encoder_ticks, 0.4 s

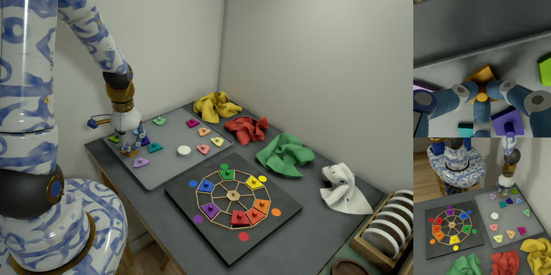R joints -26 22 -4 128 3 30 -11, 393 134 27, 1 0 -100, 87 49 1, 9, tips 0 -13 147, 11 7 147, -9 5 147. Torso joints 483. Base. Camera -47 -406 611, 67 40 -62, 55 -83 6
1755,2303,1999,3499,2085,2384,1928,9,0,-13,147,11,7,147,-9,5,147,483,0,0,2048

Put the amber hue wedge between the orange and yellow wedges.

1753,2279,1993,3496,2082,2411,1938,0,0,-5,143,2,1,142,-1,1,141,482,0,0,2048
